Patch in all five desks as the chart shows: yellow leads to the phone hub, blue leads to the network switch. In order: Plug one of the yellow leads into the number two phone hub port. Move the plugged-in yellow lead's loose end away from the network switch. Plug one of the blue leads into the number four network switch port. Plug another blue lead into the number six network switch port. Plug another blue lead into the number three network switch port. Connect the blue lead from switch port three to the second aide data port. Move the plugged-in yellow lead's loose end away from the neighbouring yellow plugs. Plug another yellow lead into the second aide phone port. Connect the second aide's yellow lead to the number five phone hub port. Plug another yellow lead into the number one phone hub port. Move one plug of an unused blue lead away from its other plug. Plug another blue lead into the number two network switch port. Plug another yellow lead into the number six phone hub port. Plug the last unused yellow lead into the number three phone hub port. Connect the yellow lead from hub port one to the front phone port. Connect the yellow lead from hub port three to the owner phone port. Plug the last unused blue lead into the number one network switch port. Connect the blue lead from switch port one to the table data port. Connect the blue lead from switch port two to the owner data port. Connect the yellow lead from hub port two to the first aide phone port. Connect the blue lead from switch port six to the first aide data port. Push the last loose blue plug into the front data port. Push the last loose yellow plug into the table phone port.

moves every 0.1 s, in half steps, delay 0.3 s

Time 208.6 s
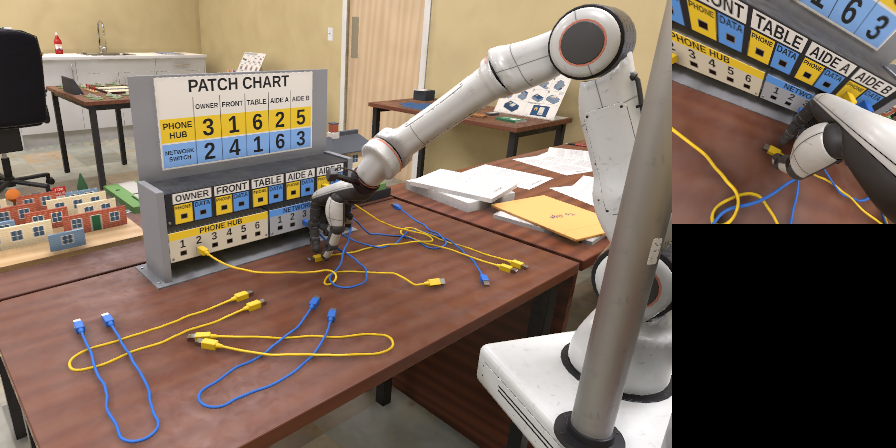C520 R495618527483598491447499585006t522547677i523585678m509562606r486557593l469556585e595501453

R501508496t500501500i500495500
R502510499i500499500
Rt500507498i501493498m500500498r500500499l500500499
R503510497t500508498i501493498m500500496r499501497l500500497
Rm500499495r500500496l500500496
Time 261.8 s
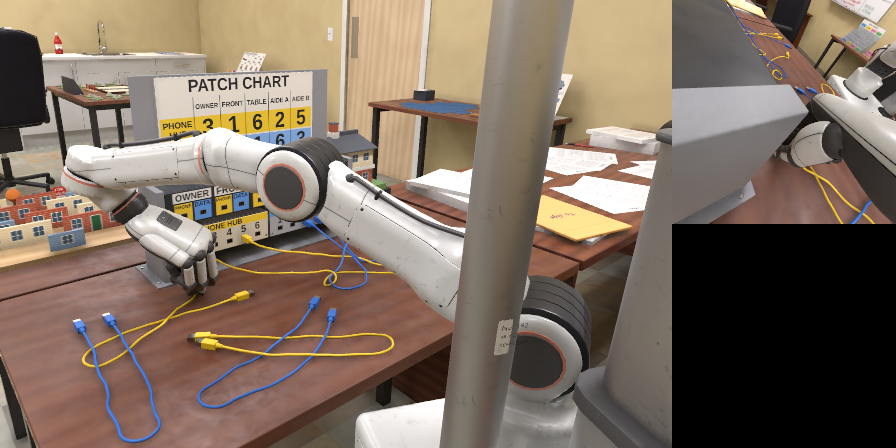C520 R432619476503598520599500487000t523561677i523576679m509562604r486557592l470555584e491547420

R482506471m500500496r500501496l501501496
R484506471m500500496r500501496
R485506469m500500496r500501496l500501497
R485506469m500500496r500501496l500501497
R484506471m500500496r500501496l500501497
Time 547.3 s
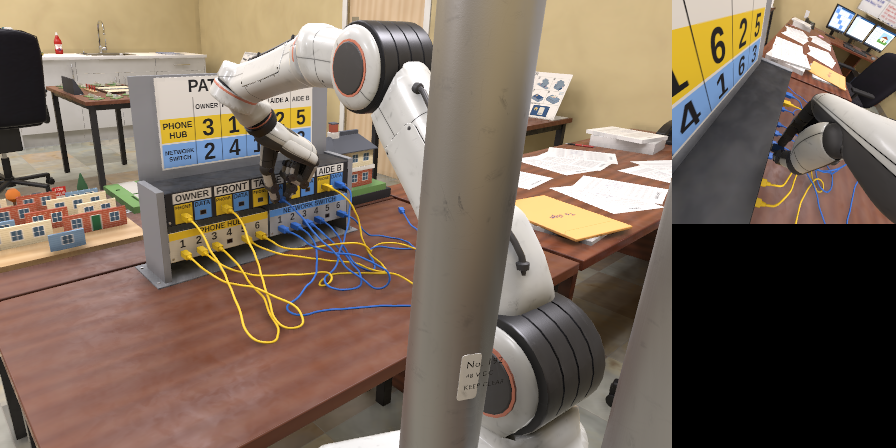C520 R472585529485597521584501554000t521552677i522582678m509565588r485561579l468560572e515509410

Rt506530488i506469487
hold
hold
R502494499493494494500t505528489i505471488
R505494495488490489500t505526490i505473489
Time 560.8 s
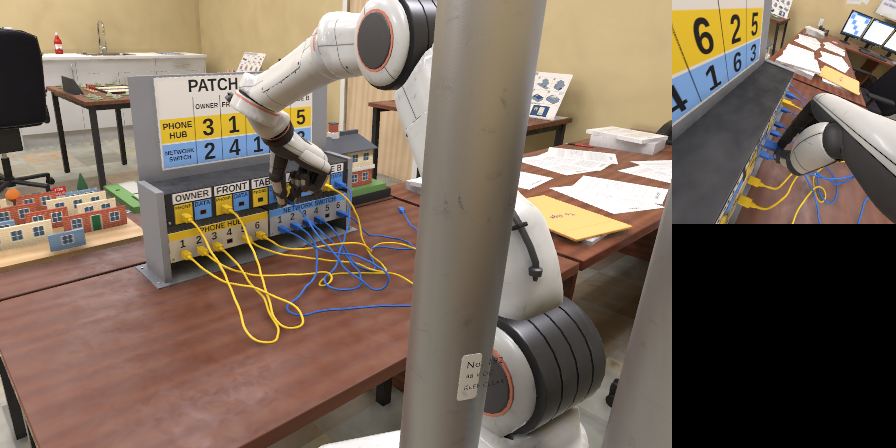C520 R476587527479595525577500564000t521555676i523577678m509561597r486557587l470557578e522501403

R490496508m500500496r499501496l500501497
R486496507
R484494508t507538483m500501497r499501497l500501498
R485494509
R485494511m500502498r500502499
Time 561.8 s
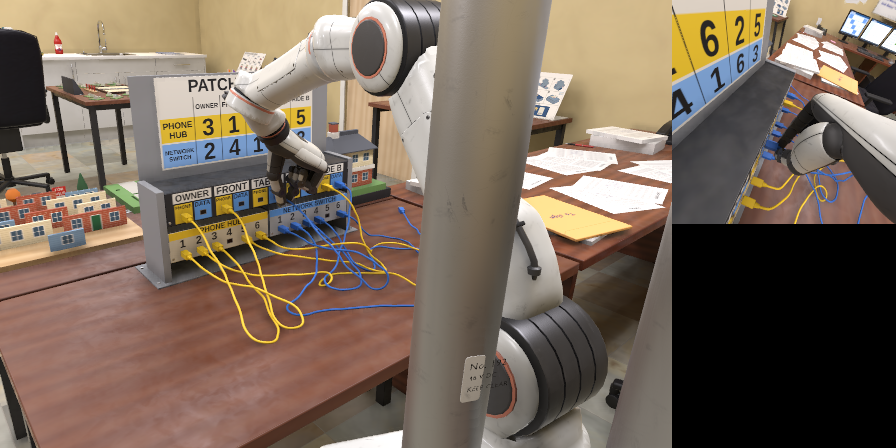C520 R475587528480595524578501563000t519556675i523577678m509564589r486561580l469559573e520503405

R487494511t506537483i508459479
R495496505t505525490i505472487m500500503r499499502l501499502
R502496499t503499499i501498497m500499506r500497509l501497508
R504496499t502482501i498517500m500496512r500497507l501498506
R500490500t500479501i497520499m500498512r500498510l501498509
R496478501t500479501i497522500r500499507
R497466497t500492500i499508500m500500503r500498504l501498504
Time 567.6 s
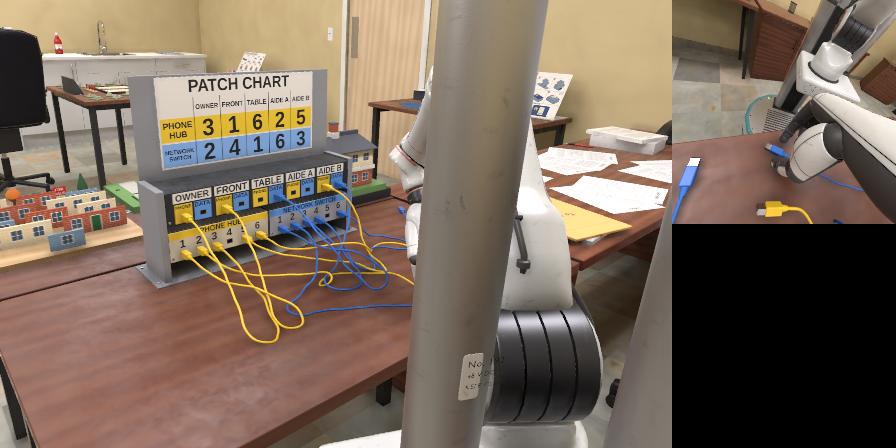C520 R561619473520598501505500400016t521540676i522593678m509562603r486557592l470556583e547506417

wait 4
R500502498t501504499i500496499m500500499r500501499
R500504498t500504500i499497500m500500502r500500502l500500502
R500504498t500503501
R501504496t500502501i499498501
Rt500504500i500496500
Rt500505500i500495500
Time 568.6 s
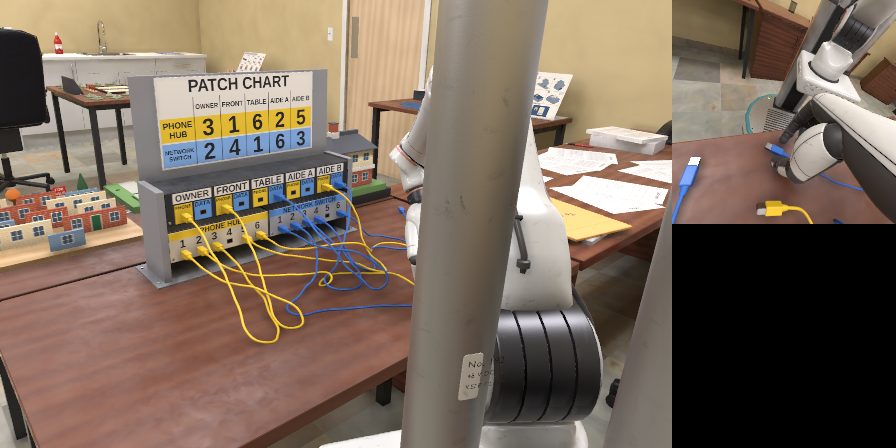C520 R561619473520598501505500400014t521541676i521591678m509562604r486557593l470556584e547505417

R501508496498504500500t500506500i501494500
R501508496498506500500t500506500
R501512494t500507499i500495500
R501514494t500508499i500495500
Ri500495500
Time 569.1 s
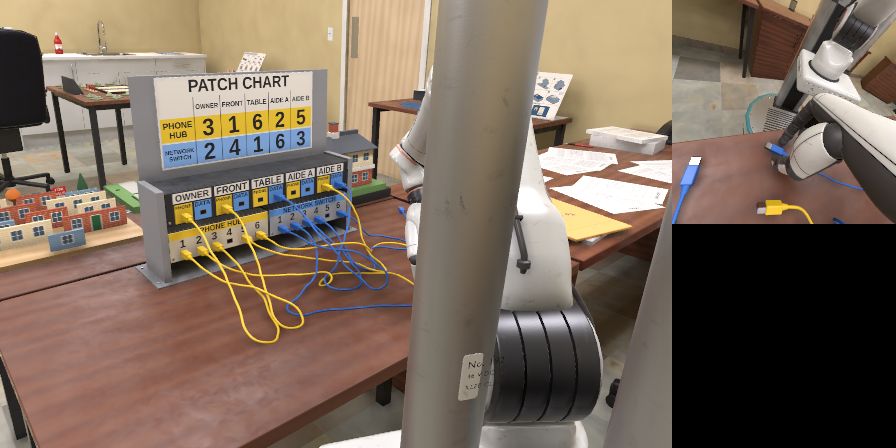C520 R561619473520598502503501400008t521543677i522584678m509562605r486557594l469556585e547505417

Rt500508499i501494500
Rt500509499i501494500
Rt500506499i500499500
Rt501509498i501494498m500500499r500500499l501500499
R502516492t501514496i502489496m500500496r500500496l501500496
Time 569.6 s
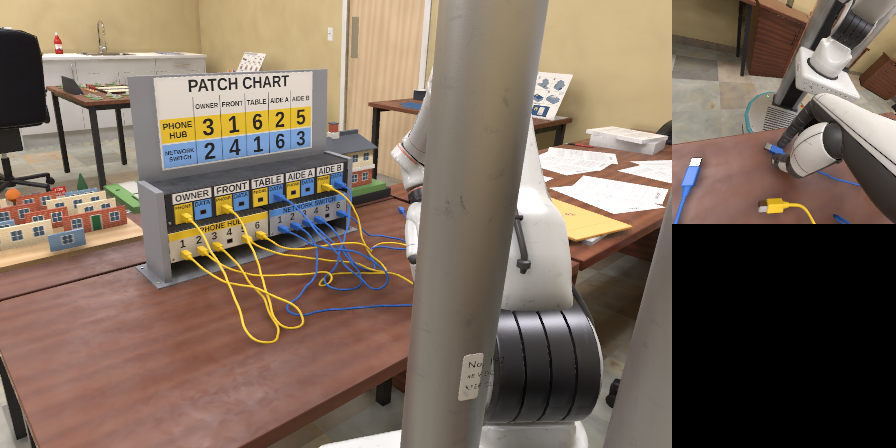C520 R561619474520598502502502400004t521545678i523579679m509562605r486557594l469556585e547505416

Rt502519494i503485494m500500495
Rm500500495r500500496l501501496
Rt501520495i502486495m500500496r500500496l501501496
Rm500500496r500500496
Rm500500496r500501496l500501497
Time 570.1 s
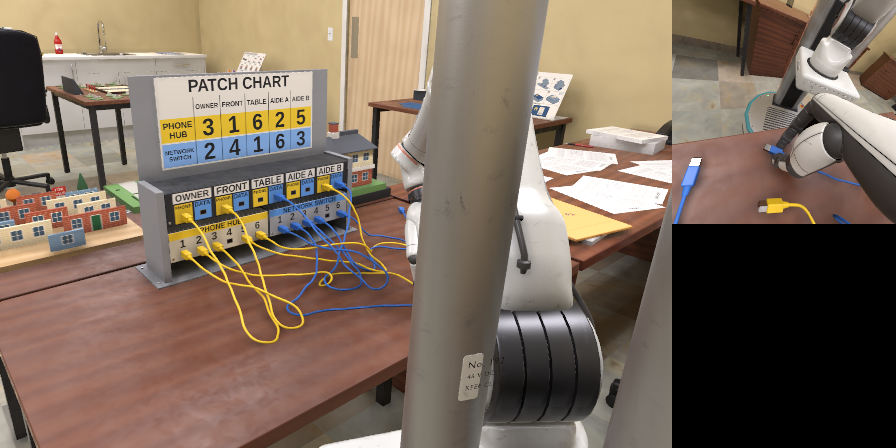C520 R561619474520598503502502400002t521545677i524576678m509562601r486557590l470556581e547505416

R502512492t502523493i503483493m500500496r499501496l500501497
R502504492t503535487i505471487m500500496l500501497
R502492492t505544482i507463481m500500496r499501497l500501497
R503478495m500501496
R502470499t506536486i505467484m500501497r500502497l500501498
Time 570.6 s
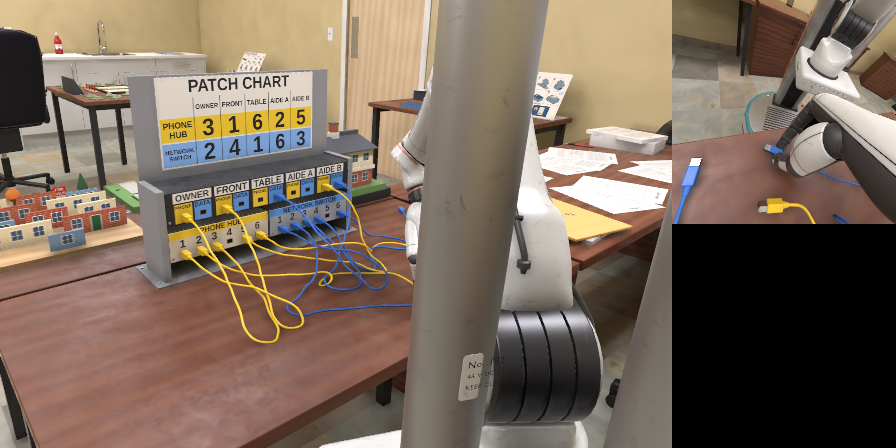C520 R561619474520598502502502400002t521546678i524576678m509562594r486558584l470558576e547505416

R500480498t505528491i504474489m500501496r500501497l500501497
R500492498t505521494i503481493m500501497r500501497
Rr500502498
Rm500501500
hold
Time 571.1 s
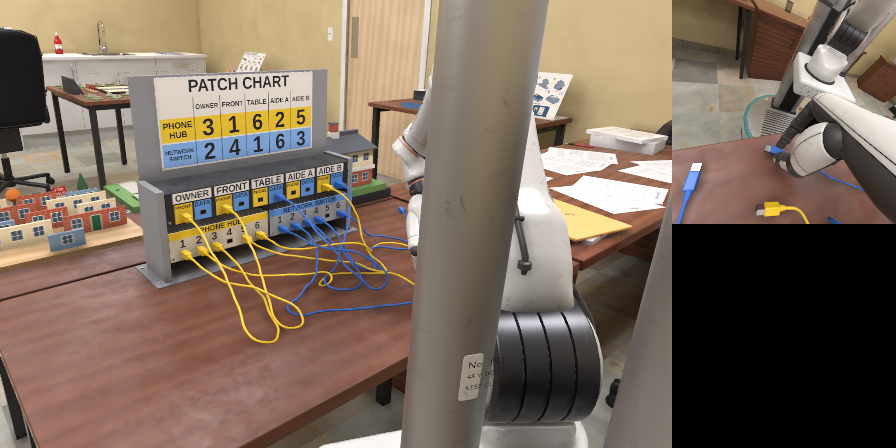C520 R561614473520598500502500400001t520548677i523577679m509564588r486559579l469559572e547504415

hold
R494482499
R484466498500498500500
R460454496500488500500
R437454495500476500500t505522493i503478491m500499501r499501501l500500501
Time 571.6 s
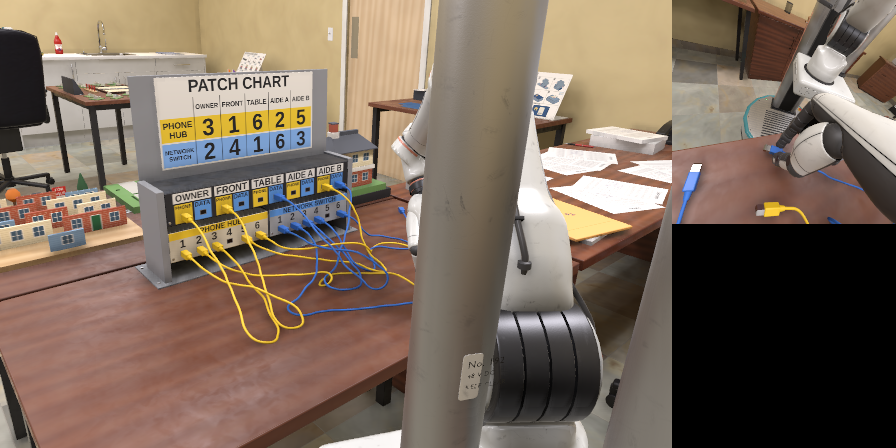C520 R561613473520598500502500400002t520548677i524577679m509565588r486561578l469559571e547504415

R419450494500464500500t505526491i503474488
R415450493498454500500t505530489i504470486
R417452494498450500500t506534487i501467484
R425460494500452500500t509537485i496465481
R431464495500452500500t512541483i505461479
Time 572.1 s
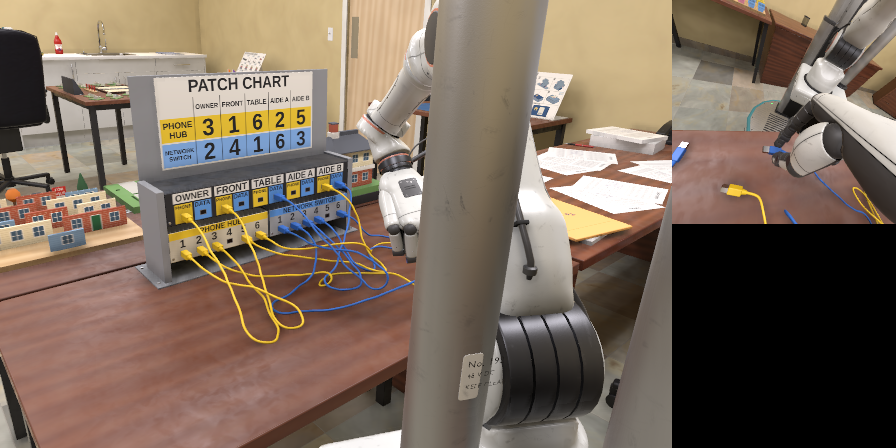C520 R543600472519598505529500404000t519549677i534574678m509564589r485561579l468560572e539499407

R433466496500452500500i508461480
R433470496500452500500i507462481
R435474496500452500500t511541483
R438476499500454500500
R438476499500452502500
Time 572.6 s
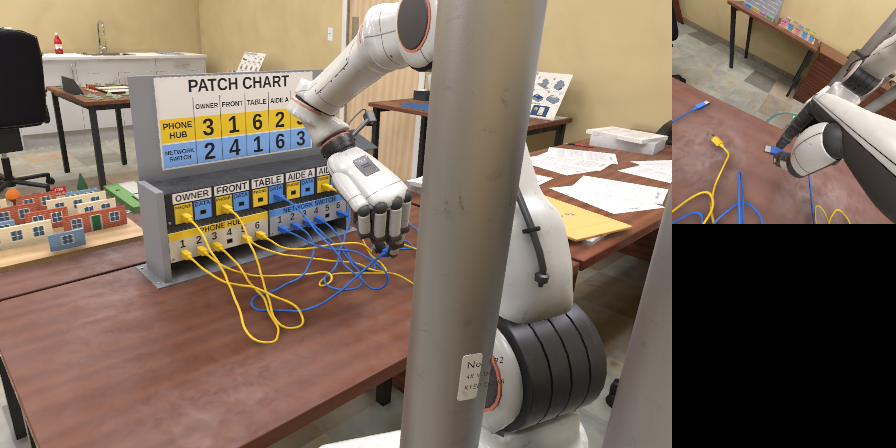C520 R523590472515598513569499428001t519548677i523576678m509564589r485561579l468560572e531495397

R436478499500452502500
R436480499502452500500
R438482501502452500500
R435482503500452502500i508461480
R435482503500452502500
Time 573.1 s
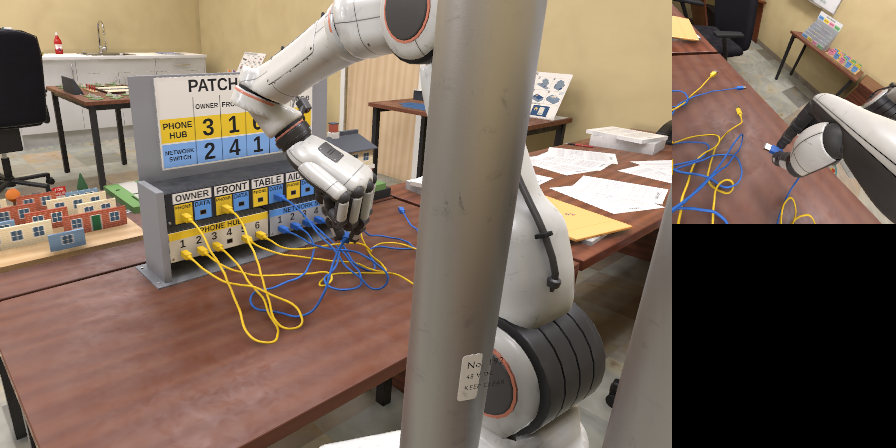C520 R503584472507598519596499471001t521548677i523577679m509564589r485561579l468560572e528493389

R434482502501452502500
R432482502501452502500
R429482503501450502500
R426482506501452502500
R419480509501452502500
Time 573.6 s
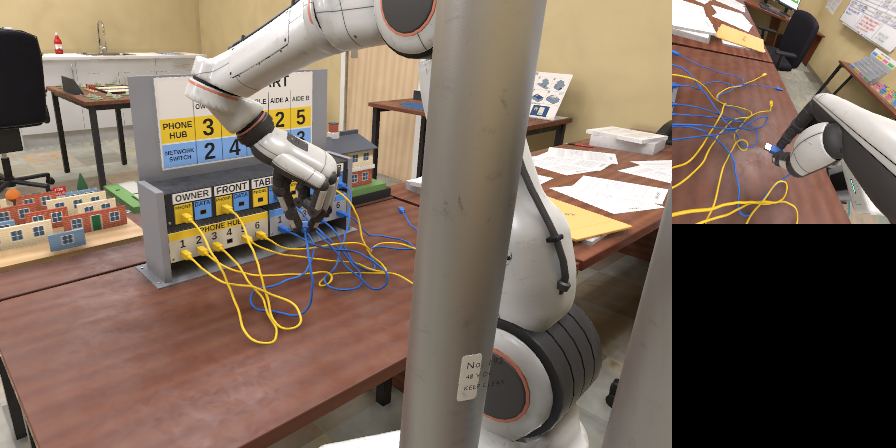C520 R484580473498598519599499516001t521548677i523577678m509564589r485561579l468560572e526491383

R413484518500452502500
R409488525500454502500
R421500534501464504500
R441514537501476504500
R464520530501486504500
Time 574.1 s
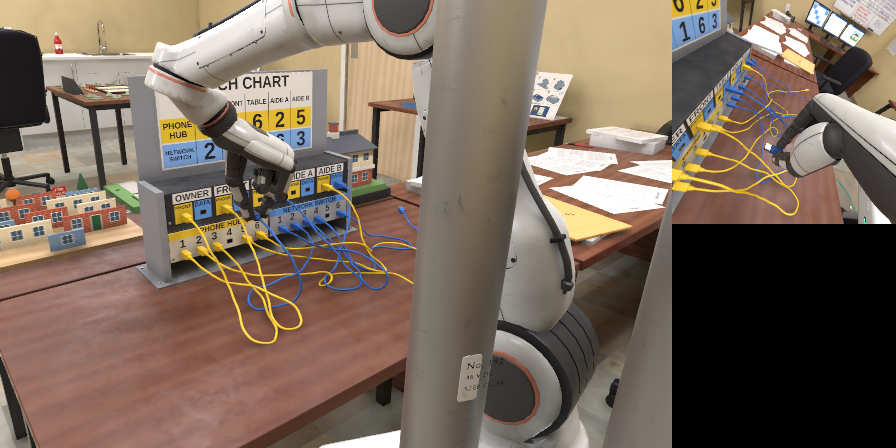C520 R462576477491598516584499555001t521548677i523577678m509564589r485561579l468560572e522492382

R483520520
R496510509
Rt508538485i508463481
Rt507531489i506470486m500501498r500501498l501500499
Rt506524492i504476490m500501497l500501498
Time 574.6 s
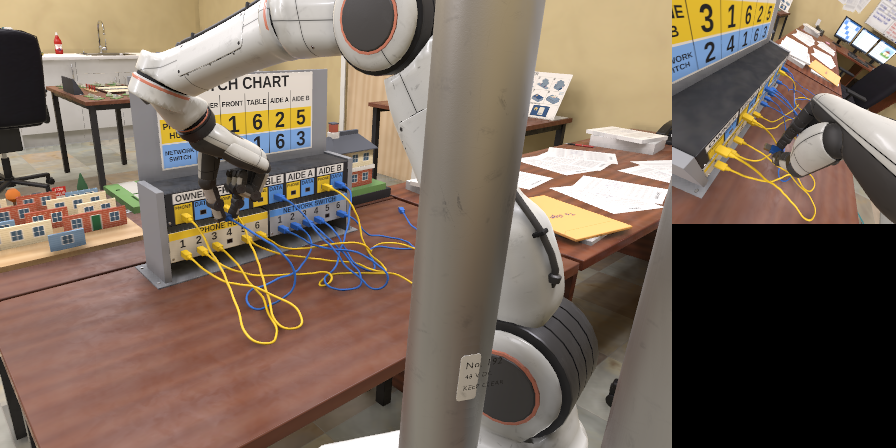C520 R452580484488598514576500565001t521548677i523577678m509564589r485561579l468560572e516496387

Rt506520494i504480492m500501498l501501499
Rm500500501l501500500
Rt504521494r500500501l501499501
R502498500
hold
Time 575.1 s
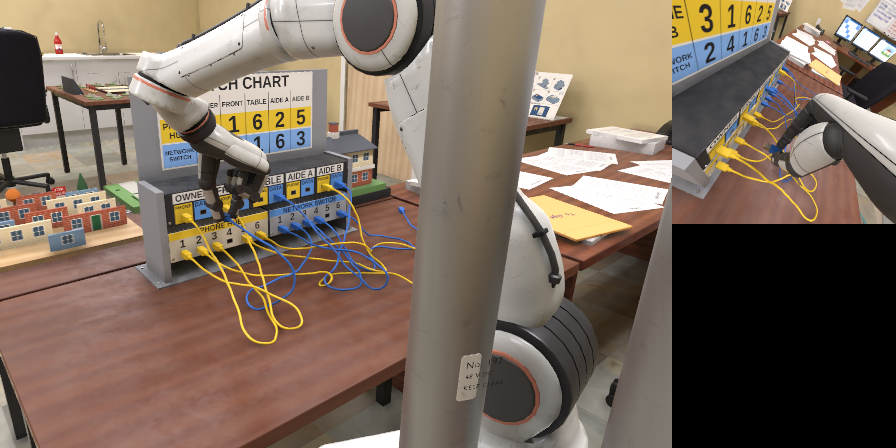C520 R452580484487598515576500564002t523547677i524577679m509565587r486562578l468560571e517496386

R501500502t503520494i502481492l501500501
R493506511502500500500t503518495i501483494
R482512524503502503500t503517495i501484494
R473518534503502505500t503516496i502485495
R471520540504502507500i503484494
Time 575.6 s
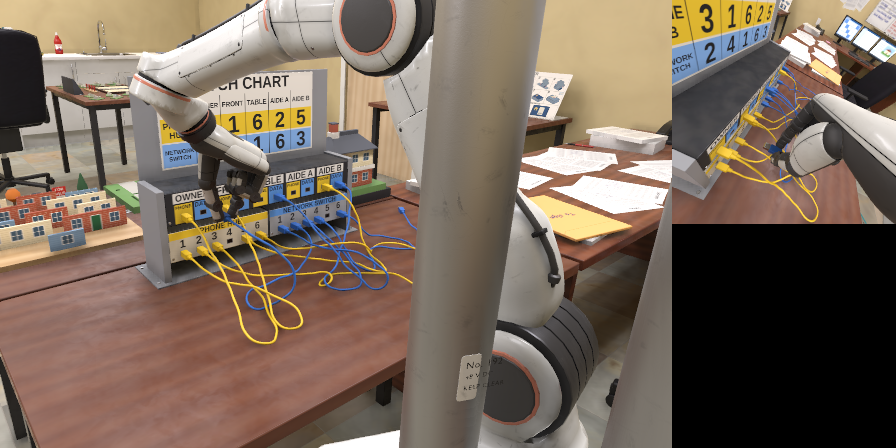C520 R451581485487598515577500564002t523547678i524577678m509565588r486562579l469560572e516497387

R474514537t503518495i503482493
R478506530t503520494i503480492
R483500518501500502500t503523493i503479491
R491498512t502516496i502485495
Rt502513496i502488495
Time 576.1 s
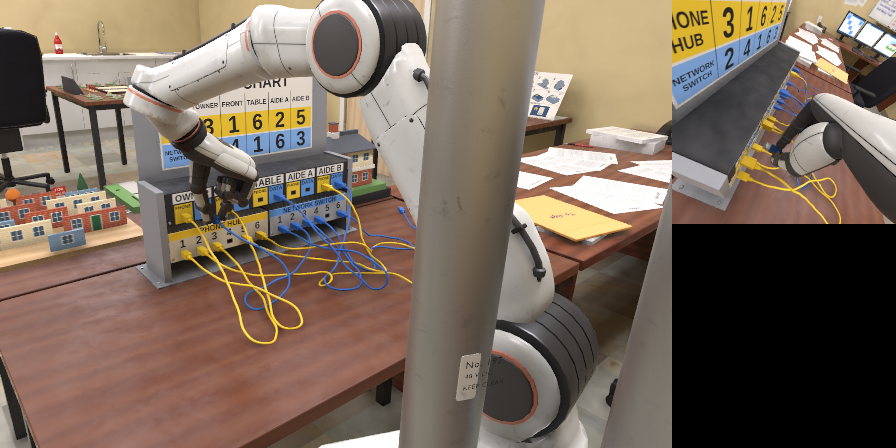C520 R443585495484597517578501563003t523547678i523577678m509565588r486562579l469560572e509503394

R500496500
Ri502487495
R502498499t502513497
hold
hold
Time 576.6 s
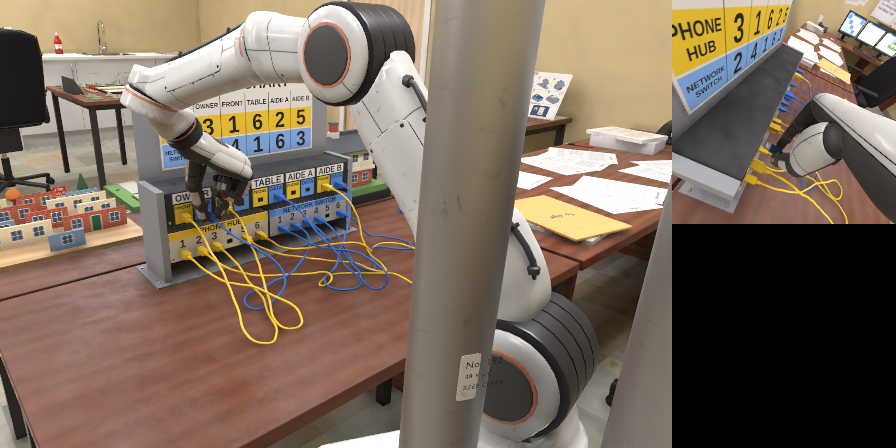C520 R442585497484597518578502563003t523547677i523577678m509565589r486562579l469560572e507505396

R501496502502496500500
R501496504500492500500
R499496506500492500500
R497496505t501513497m500499500
R497498505
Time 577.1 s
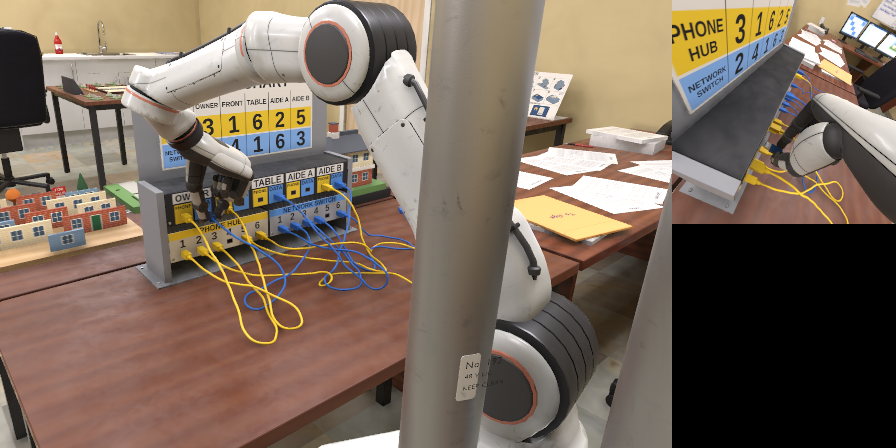C520 R442585497483597518576501565003t523547678i523577678m509565589r486562579l469560572e508504395

R499498506
hold
R500498500
hold
hold
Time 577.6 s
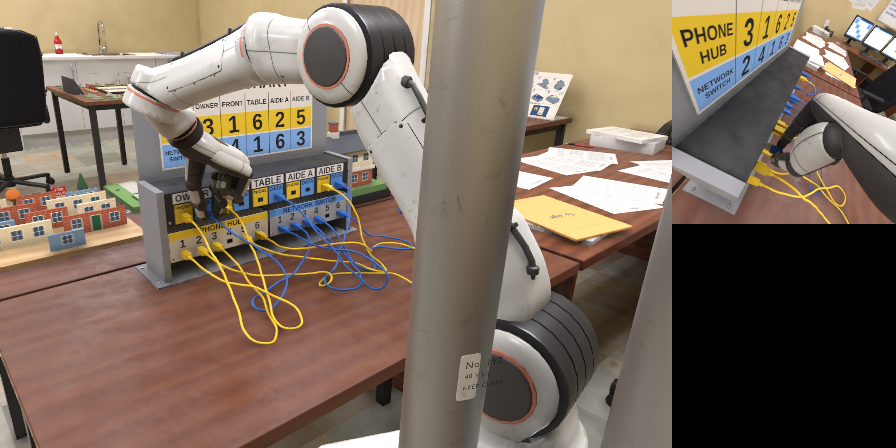C520 R440585499483597517575501567003t522547678i523577678m509564589r486562579l469560572e507505396

hold
hold
hold
R500498502500504502500t501516496i503484495
R497498505500508502500t501516495i503484494
R497498505500508500500t502518494i503482493
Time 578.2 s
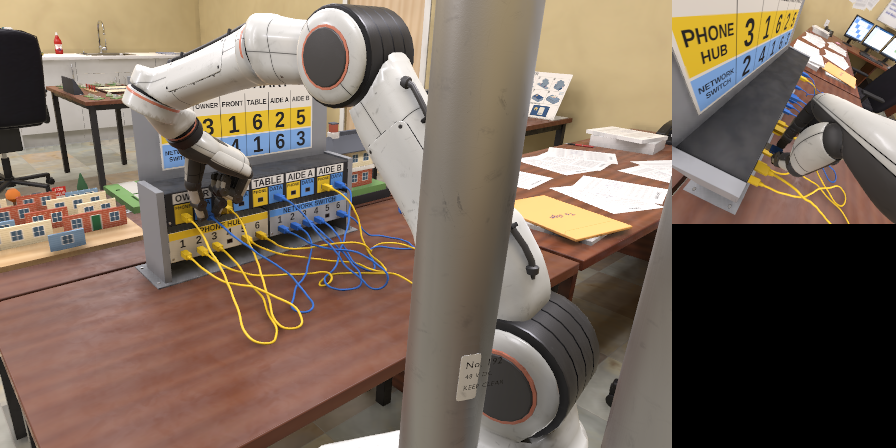C520 R440585499483597517575501566003t522547678i523577678m509564589r486562579l469560572e507505396

R495498505502506500500t503520494i503478492
R498498501505504503500t504523493i504476490
R500498498507500506500t505525492i505473489
R500498498505498505500t506529490i506470486
Rt505532489i506468485
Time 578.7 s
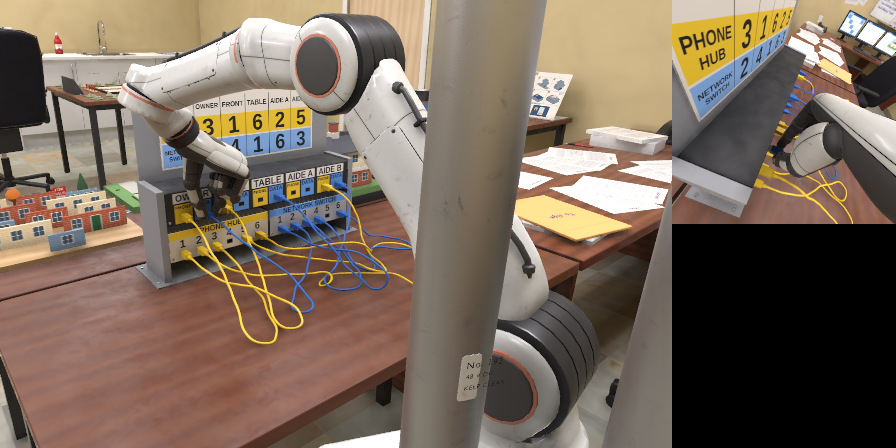C520 R439585500482596520578501562001t520548677i523577679m509564589r486562579l469560572e505507398

hold
R500496500t506532489
Rt504524492i504476490
R500498498t501508498i501492497
R499500496t500499500i500501500
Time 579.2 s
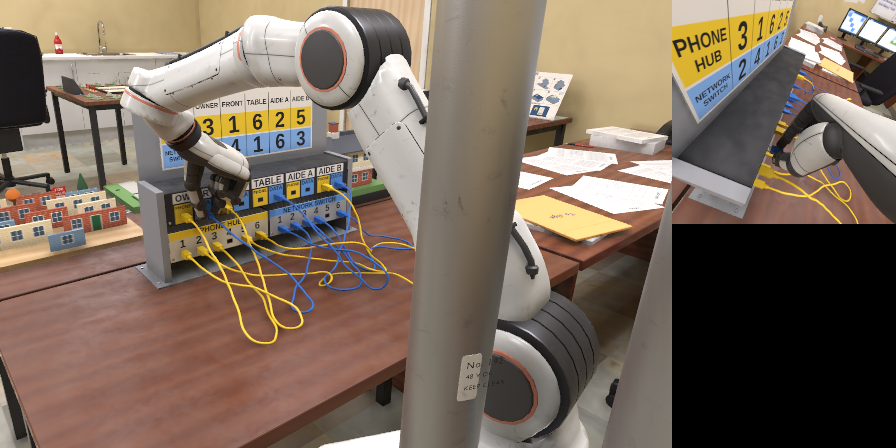C520 R440585500481596521578502562001t520548677i524577678m509564589r486562579l469560572e506506397

Rt500499500i500501500
R503500497t500498500i500501500
R506504491502500500500t500497500i500501500
R510506484502498500500t500495499i499506499m500499502r500499502l500499502
R513506481502496500500t501495499i499510498m500500503
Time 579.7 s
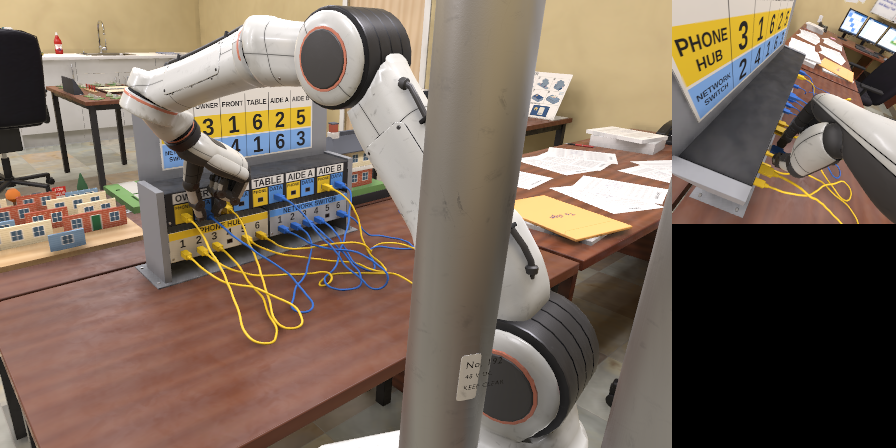C520 R439586500481596522578502563005t520546677i523580679m509564589r486562579l469560572e507505396

R513502483504496501500t501499499i498510498m500498510r500498506l501497507
R509502490t501502500i499506500m500499506r500497510l501498504
Ri500501501m499499510l501498508
Ri500498501m499500507r500501505
R502498499i500497500m499500507r500500503l501499506
